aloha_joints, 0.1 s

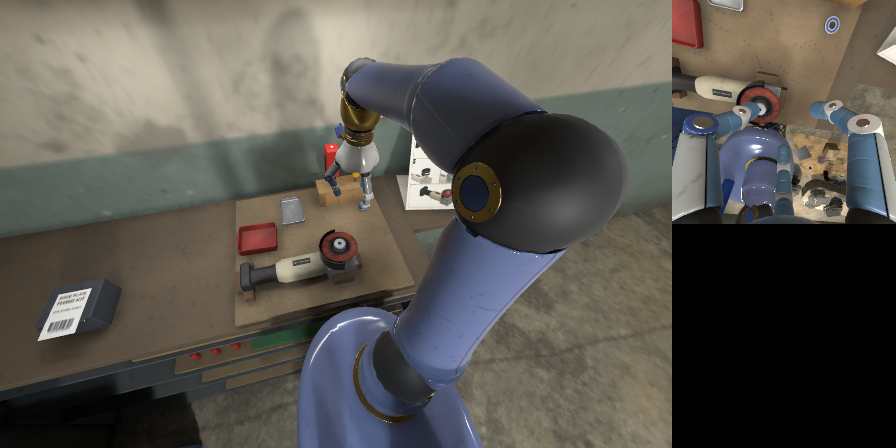R joints -110 -6 -109 104 -6 74 113, 430 -21 261, 0 0 -100, -34 -94 0, 65, tips 0 -40 147, 36 21 147, -35 20 147. Torso joints 576. Base. Head -14 52. Camera 13 132 694, 60 -15 -78, -25 -97 0
[-1.917, -0.109, -1.894, 1.824, -0.107, 1.283, 1.974, 0.46, 0.000, -0.040, 0.147, 0.036, 0.021, 0.147, -0.035, 0.020, 0.147, 0.576, 0.000, 0.000, 0.000, -0.250, 0.901]

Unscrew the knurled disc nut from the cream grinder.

[-1.944, -0.056, -1.889, 1.893, -0.051, 1.229, 2.261, 0.40, 0.000, -0.035, 0.147, 0.032, 0.019, 0.147, -0.031, 0.018, 0.147, 0.576, 0.000, 0.000, 0.000, -0.252, 0.900]
